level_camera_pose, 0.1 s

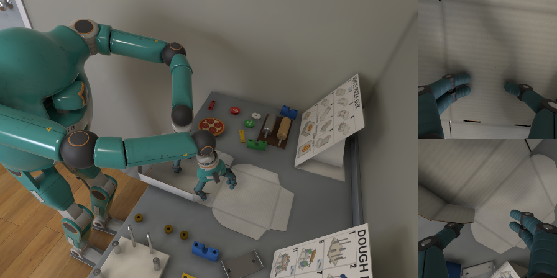R 76 735 545, 25 97 6, 88 -25 41, 80, tips 0 -49 145, 12 48 147, -12 48 147. L -46 791 705, 1 100 0, -34 1 -94, 54, tips 0 36 133, 12 -35 135, -12 -35 135. Base. Camera 798, 4 68 73, 100 -7 0
R519684386525597506588475541080t500500500i500500500m500500500 L488698426501600500466501406054t500500500i500500500m500500500 B500500500

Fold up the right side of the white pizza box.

R516681392525597506588475540079t500500501 L488700426501600500466500406058t500503502i500499500m500500502
